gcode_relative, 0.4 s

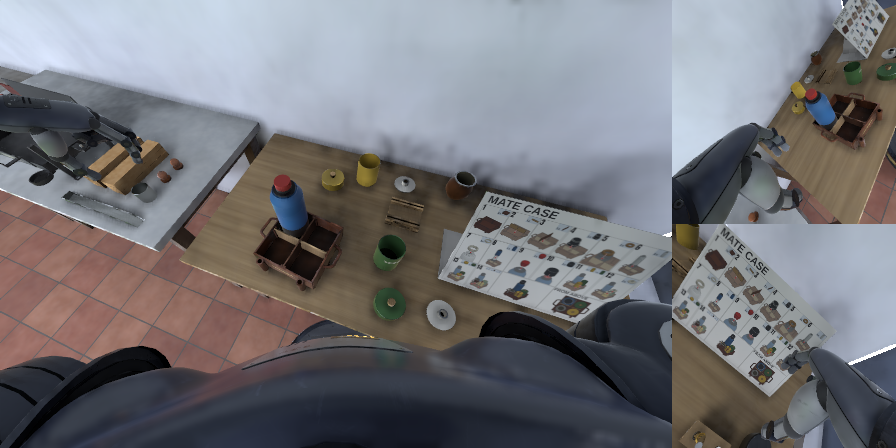R 77 -640 221, 0 0 -100, 95 -31 0, 82, tips 15 -1 124, 24 95 125, 6 95 125, -10 40 66, -21 39 59. L 456 382 398, 0 -1 -100, -59 81 -1, 56, tips 15 -11 125, 24 -82 125, 6 -82 125, -10 -40 66, -21 -40 59. Base. Head -5 60. Camera 115 -5 705, 50 -4 -87, -9 -100 0

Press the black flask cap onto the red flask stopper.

T1 G91 G1 X-59.8 Y-40.5 Z-60.2 A0.2 B0.2 C-10.8 S82.2
T2 G91 G1 X-0.9 Y5.5 Z1.3 A-0.1 B-0.2 C2.3 S56.2
